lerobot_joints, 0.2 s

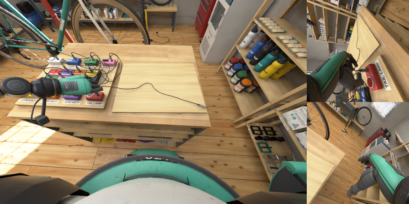R joints 108 50 -59 80 -108 98 -155, 572 -300 426, 0 0 -100, 100 0 0, 96, tips 15 -12 123, 21 106 124, 4 106 125, -13 107 122, -28 104 102. L joints 72 105 -89 131 118 -21 -93, 399 296 83, 57 4 -82, -18 98 -8, 10, tips 18 -29 106, 18 -65 107, 6 -44 74, -10 -41 66, -21 -39 59. Torso joints 251. Base. Head 3 53. Camera 123 4 468, 51 3 -86, 5 -100 -1
{"right_j1.pos": 108.2, "right_j2.pos": 49.7, "right_j3.pos": -58.6, "right_j4.pos": 80.4, "right_j5.pos": -108.0, "right_j6.pos": 98.1, "right_j7.pos": -155.1, "right_grip.pos": 100, "right_thumb_x.pos": 14.9, "right_thumb_y.pos": -12.0, "right_thumb_z.pos": 123.1, "right_index_x.pos": 21.1, "right_index_y.pos": 105.6, "right_index_z.pos": 124.2, "right_middle_x.pos": 3.9, "right_middle_y.pos": 106.3, "right_middle_z.pos": 125.3, "right_ring_x.pos": -12.5, "right_ring_y.pos": 106.7, "right_ring_z.pos": 121.6, "right_little_x.pos": -28.2, "right_little_y.pos": 104.4, "right_little_z.pos": 102.2, "left_j1.pos": 71.8, "left_j2.pos": 105.2, "left_j3.pos": -89.4, "left_j4.pos": 131.1, "left_j5.pos": 118.1, "left_j6.pos": -21.2, "left_j7.pos": -93.0, "left_grip.pos": 10, "left_thumb_x.pos": 17.8, "left_thumb_y.pos": -29.3, "left_thumb_z.pos": 106.3, "left_index_x.pos": 17.9, "left_index_y.pos": -64.6, "left_index_z.pos": 107.5, "left_middle_x.pos": 6.1, "left_middle_y.pos": -43.6, "left_middle_z.pos": 74.3, "left_ring_x.pos": -9.8, "left_ring_y.pos": -40.7, "left_ring_z.pos": 66.2, "left_little_x.pos": -20.9, "left_little_y.pos": -39.4, "left_little_z.pos": 59.4, "t1.pos": 251.2, "forward.pos": 0.0, "left.pos": 0.0, "turn_left.pos": 0.0, "pan.pos": 2.9, "tilt.pos": 52.7}

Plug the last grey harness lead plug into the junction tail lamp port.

{"right_j1.pos": 108.2, "right_j2.pos": 49.8, "right_j3.pos": -58.6, "right_j4.pos": 80.5, "right_j5.pos": -108.0, "right_j6.pos": 98.1, "right_j7.pos": -155.1, "right_grip.pos": 100, "right_thumb_x.pos": 14.9, "right_thumb_y.pos": -12.0, "right_thumb_z.pos": 123.1, "right_index_x.pos": 21.1, "right_index_y.pos": 105.6, "right_index_z.pos": 124.2, "right_middle_x.pos": 3.9, "right_middle_y.pos": 106.3, "right_middle_z.pos": 125.3, "right_ring_x.pos": -12.6, "right_ring_y.pos": 106.7, "right_ring_z.pos": 121.6, "right_little_x.pos": -28.2, "right_little_y.pos": 104.3, "right_little_z.pos": 102.2, "left_j1.pos": 72.4, "left_j2.pos": 107.1, "left_j3.pos": -86.3, "left_j4.pos": 133.0, "left_j5.pos": 117.5, "left_j6.pos": -23.7, "left_j7.pos": -89.9, "left_grip.pos": 10, "left_thumb_x.pos": 17.7, "left_thumb_y.pos": -29.3, "left_thumb_z.pos": 106.3, "left_index_x.pos": 17.8, "left_index_y.pos": -64.7, "left_index_z.pos": 107.4, "left_middle_x.pos": 6.0, "left_middle_y.pos": -43.9, "left_middle_z.pos": 74.1, "left_ring_x.pos": -9.9, "left_ring_y.pos": -40.9, "left_ring_z.pos": 66.7, "left_little_x.pos": -20.6, "left_little_y.pos": -39.4, "left_little_z.pos": 59.4, "t1.pos": 251.3, "forward.pos": 0.1, "left.pos": 0.0, "turn_left.pos": 0.0, "pan.pos": 2.9, "tilt.pos": 52.7}
